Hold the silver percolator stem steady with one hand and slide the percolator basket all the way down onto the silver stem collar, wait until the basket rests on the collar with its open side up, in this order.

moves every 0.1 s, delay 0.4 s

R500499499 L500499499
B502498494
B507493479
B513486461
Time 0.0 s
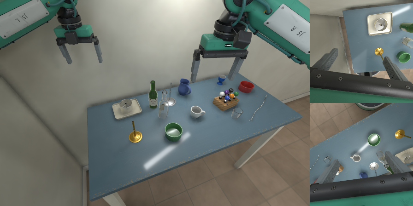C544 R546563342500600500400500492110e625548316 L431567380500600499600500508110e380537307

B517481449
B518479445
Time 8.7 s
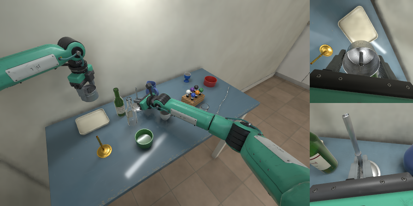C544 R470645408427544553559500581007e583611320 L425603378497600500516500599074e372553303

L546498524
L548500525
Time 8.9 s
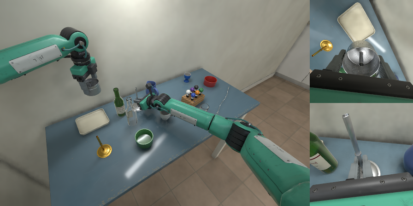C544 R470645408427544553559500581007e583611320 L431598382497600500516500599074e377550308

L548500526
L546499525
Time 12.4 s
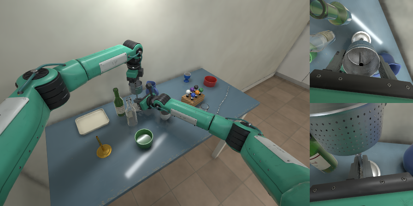C544 R470645407427544553559500581007e583611320 L474622405496600500516500599074e424562328

L500507498
L500503498
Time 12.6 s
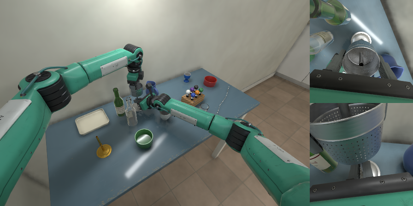C544 R470645407427544553559500581007e583612320 L474625405496600501516500599074e424564328

hold
hold
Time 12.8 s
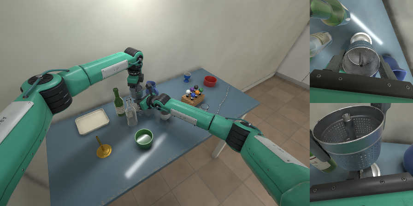C544 R470645407427544553559500581007e583611320 L474629405496600501516500599074e424566327

L499500498500500500521
hold
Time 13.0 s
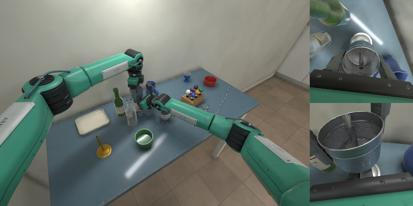C544 R470645407427543553559500581007e583612320 L474630405496600501516500599074e425566327

hold
hold
L500495499
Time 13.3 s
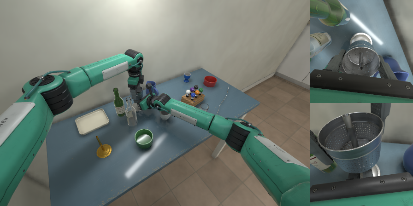C544 R470645407427544553559500581007e583612320 L474630405496600501516500599074e424566327

L500490499
L500482499
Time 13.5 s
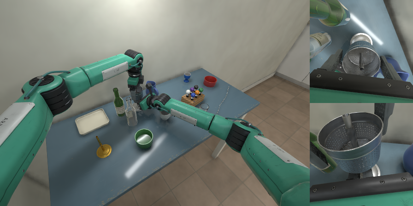C544 R470645407427544553559500581007e583611320 L474630405496600501516500599095e424566327

L500474499
L499470497
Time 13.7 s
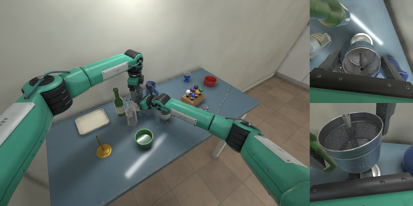C544 R470645407427544553559500581007e583611320 L474630405496600501516500599095e424566327

L496470494
L490471489
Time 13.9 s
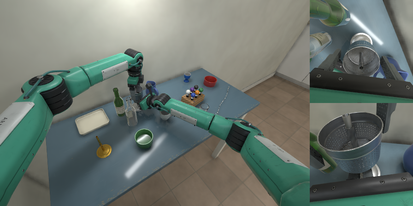C544 R470645407427543553559500581007e583611320 L474628405496600501516500599095e424564327

L483471481
R499499498500500500529 L479472477
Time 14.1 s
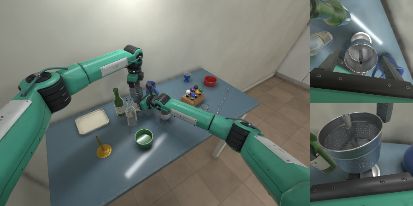C544 R470645407427543553559500581007e583612320 L474622405496600501516500599095e423561327

L478476477
L482481481
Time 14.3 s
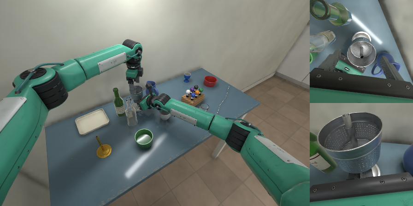C544 R470645407427543553559500581007e583612320 L473616404496600501516500599095e419558327

L488487486499499500500
R503498498 L494492492
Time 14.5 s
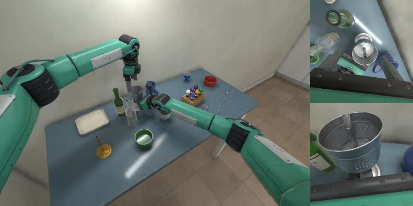C544 R470645407427543553559500581007e583611320 L469610400496600501516500599095e411555325

R507495494 L498496496
R513492490
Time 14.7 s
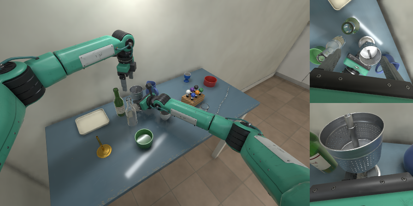C544 R470645407427543553559500581036e583612320 L464604395496600501516499599095e406553323

R518488485
R522486482e526497493
